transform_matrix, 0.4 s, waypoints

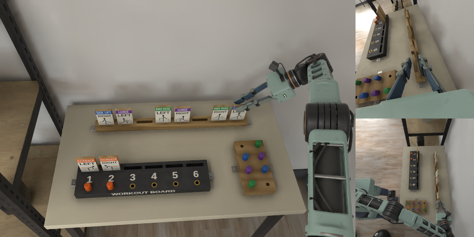R 675 -31 932, 1 77 -63, 100 -1 0, 25. Base. Camera 8 281 1757, 60 -8 -80, -8 -100 3
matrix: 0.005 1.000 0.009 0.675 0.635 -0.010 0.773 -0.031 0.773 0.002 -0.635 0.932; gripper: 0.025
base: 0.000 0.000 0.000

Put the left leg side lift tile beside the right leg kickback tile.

matrix: 0.011 1.000 0.014 0.675 0.634 -0.018 0.773 -0.031 0.773 0.000 -0.635 0.922; gripper: 0.022
